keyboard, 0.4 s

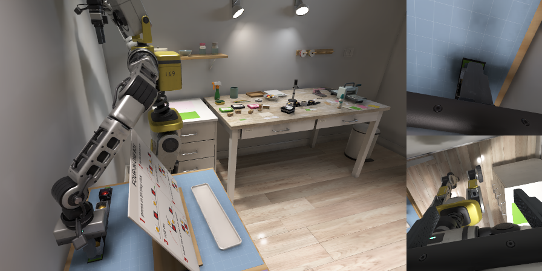R -510 62 1203, 0 100 0, -28 0 96, 110. L -309 550 397, 0 100 0, -96 0 -27, 0. Base. Camera 1372, 0 44 90, 100 1 0

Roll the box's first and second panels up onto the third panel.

L> a4 f1 w15
